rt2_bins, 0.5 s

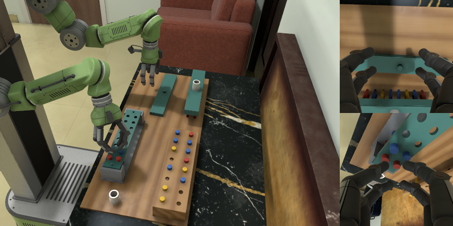R 403 -190 837, 28 -32 -91, 77 64 0, 21, tips 18 -19 146, 18 18 147, -18 13 144, -18 -13 144. L 426 223 823, 0 0 -100, 0 100 0, 71, tips 18 43 146, 18 -43 146, -18 -43 146, -18 43 146. Base. Camera 668 -792 1597, -11 72 -69, 98 18 4

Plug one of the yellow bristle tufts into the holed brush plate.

0 201 76 128 128 128 128 208 128 127 128 128 128 128 128 130 129 128 126 129 128 128 128 128 128 128 112 128 128 128 128 128 128 128 128 128 128 128 128 128 128 128
